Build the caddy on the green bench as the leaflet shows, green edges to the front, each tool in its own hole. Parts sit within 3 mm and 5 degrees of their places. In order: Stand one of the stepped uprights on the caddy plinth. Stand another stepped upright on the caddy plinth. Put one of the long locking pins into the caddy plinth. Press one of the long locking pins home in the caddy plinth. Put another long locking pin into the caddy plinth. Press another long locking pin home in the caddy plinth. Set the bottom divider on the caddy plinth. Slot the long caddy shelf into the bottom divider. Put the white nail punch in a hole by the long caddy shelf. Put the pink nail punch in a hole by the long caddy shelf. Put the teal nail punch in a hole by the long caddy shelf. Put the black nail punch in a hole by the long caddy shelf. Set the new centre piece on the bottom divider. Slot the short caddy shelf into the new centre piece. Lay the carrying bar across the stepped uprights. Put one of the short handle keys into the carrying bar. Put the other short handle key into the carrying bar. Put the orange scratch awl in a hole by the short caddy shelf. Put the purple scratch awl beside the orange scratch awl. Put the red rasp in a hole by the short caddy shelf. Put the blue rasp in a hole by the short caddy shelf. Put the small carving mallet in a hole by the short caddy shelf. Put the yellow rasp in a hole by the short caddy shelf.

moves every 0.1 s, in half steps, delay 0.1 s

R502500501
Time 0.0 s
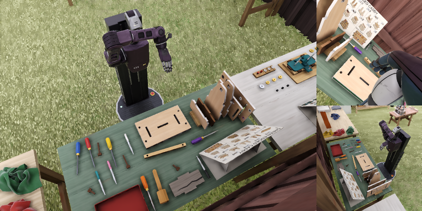C561 R511740455500600500545500411081t513490603i518589604m503590605r489590602l476588586e439687447

B502500503
B509501511
B518502523
B527502535
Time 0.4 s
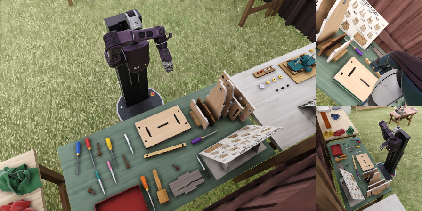C561 R516740455500600500549500413081t513490603i518589604m503590605r489590602l476588586e444687444

B534503545
B542505554
B547506561
B552506568
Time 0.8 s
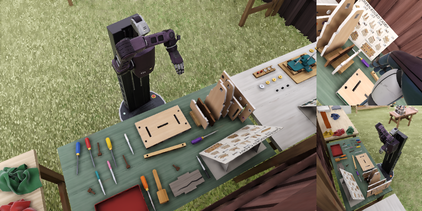C561 R533740451500600500561500421081t513490603i518589604m503590605r489590602l476588586e465687429

B556507573
B559508577
B560508578
B560508578
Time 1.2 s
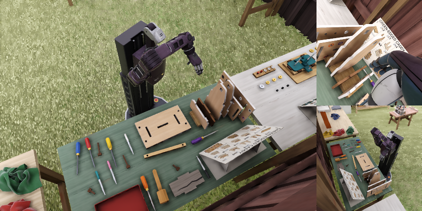C561 R562740450500600500577500437081t513490603i518589604m503590605r489590602l476588586e499687414

B559508577
B555508572
B550507566
B546505560
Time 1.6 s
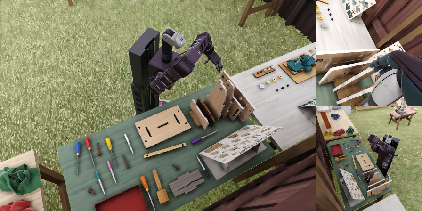C561 R588741456500600500589500455081t513490603i518589604m503590605r489590602l476588586e535687407

B540504552
B532503542
B524502532
B515501520
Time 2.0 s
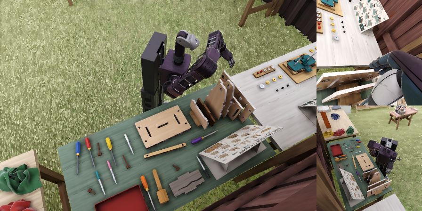C561 R604741463500600500595500468081t513490603i518589604m503590605r489590602l476588586e556687406

B507501508
hold
hold
hold
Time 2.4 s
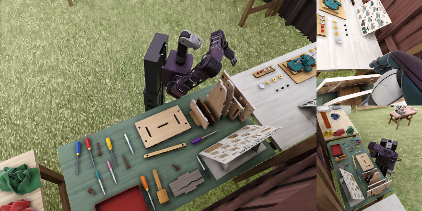C561 R604740463500600500595500469081t513490603i518589604m503590605r489590602l476588586e559687406

hold
R507496495502490501500e493500487
R513490487504480502500e487500471
R518484478504470504500e486504457
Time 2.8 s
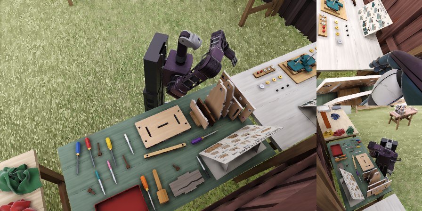C561 R606739461499600502597501477081t513490603i518589604m503590605r489590602l476588586e558687404

R518484473504464504500e490510448
R521484468504460504500e500520437
R518484464504460504500t500504501i500495501m500495500r500495500l500497502
R516486459504460502500
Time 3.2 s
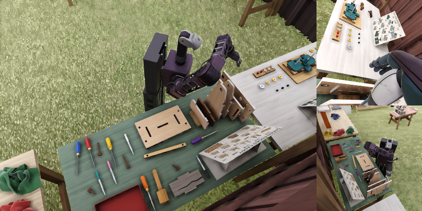C561 R609736455495600503600505501081t513491604i518587605m503588605r490589602l476587586e557691392

R513490455502460501500t500510501i500491501m500490500r500490500l500493504
R511492447502460501500t500513500i500488500m500488500r500488500l501491504
R509496442500460500500t500512500i500489500m500488500r500488500l501490504
R505500436498460499500t500510500i500490500m500488500r500488500l500490502
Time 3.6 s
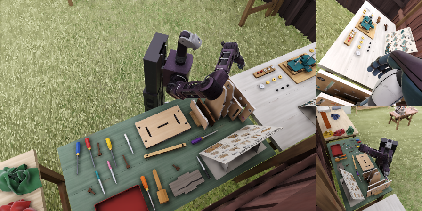C561 R611735443494600503595505532055t513506605i518573606m503573605r490573602l477576591e559700378

R502502429497462496500t500507500i500493500e486550435
R496508418498462495500t500511500m500498500r500495500l500494500e473554428
R491510411497464492500t500504500i500497500m500496500r500496500
R486512417497472492500t500503500i500496500m500496500l500496500
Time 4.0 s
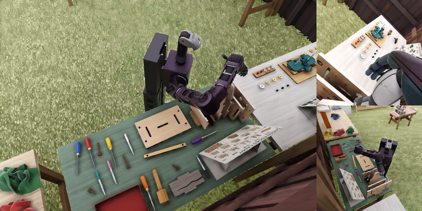C561 R611736428497600501585502553040t513514605i518567606m503568605r490566602l477568592e554711364

R484512434498484495500t501512498i500491499m500495499
R488506465499492497500t500501500i500499500m500499500
Ri500501500
hold
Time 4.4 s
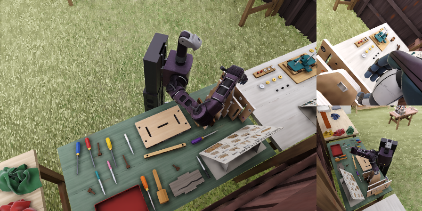C561 R609737419500600501581500559033t513518604i518563605m503564605r490564602l477566592e550717357

R500500504
hold
Rm500499500
hold
R500498504
hold
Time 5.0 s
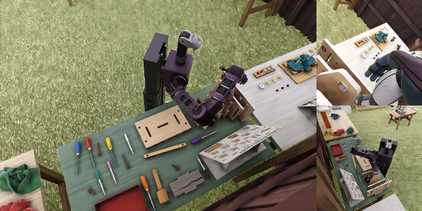C561 R609737419500600500581500559035t513516605i518564605m503563605r490564602l477566592e550717357

hold
hold
R496514521498498499500
R493530537498496499500
R494550535e506504501
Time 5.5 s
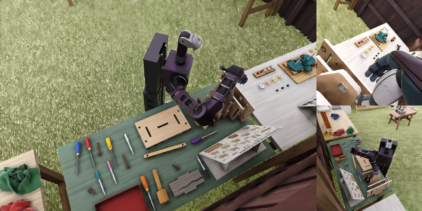C561 R608739421500600500580500560035t513516605i518564605m503563605r490564602l477566592e551717358

R497562519
R499570506
R499572502
R501570503
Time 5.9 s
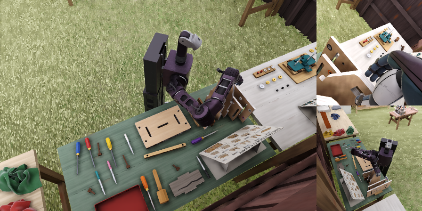C561 R608753424500600500580500560035t513515605i518564605m503563605r490564602l477566592e552721356

R500562504
R498538504
hold
hold
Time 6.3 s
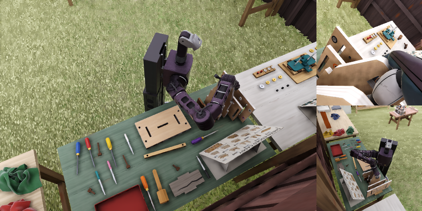C561 R608762425500600500580500560035t513515605i518564605m503563605r490564602l477566592e553725355

hold
Rt500505500i500495500m500495500r500495500l500495500
hold
Rt500505500i500495500m500495500r500495500l500495500
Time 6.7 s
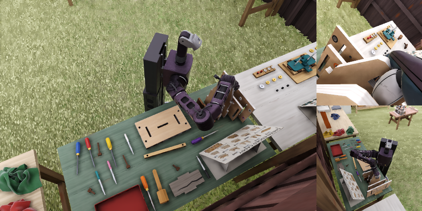C561 R608762425500600500580500560028t513519605i518560605m503560605r490561602l477562592e553725355

Rt500505500i500495500m500495500r500495500l500495500
Rt500505500i500495500m500495500r500495500l500495500
Rt500505500i500495500m500495500r500495500l500495500
Rt500505500i500494500m500495500r500494500l500495500
